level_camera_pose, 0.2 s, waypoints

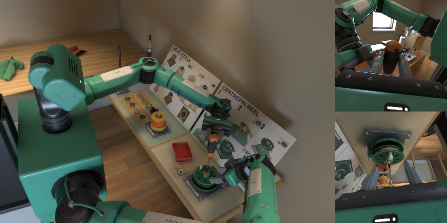R 245 832 654, -47 77 43, -67 1 -75, 60. L 210 709 704, -29 0 -96, -96 1 29, 33. Base. Camera 949, 4 63 77, 100 -6 0
R561708413453577543433501425060 L552677426471500404404501529033 B500500500

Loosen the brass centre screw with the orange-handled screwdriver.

R561708413453577543434501425060 L552678426476500403403500524000
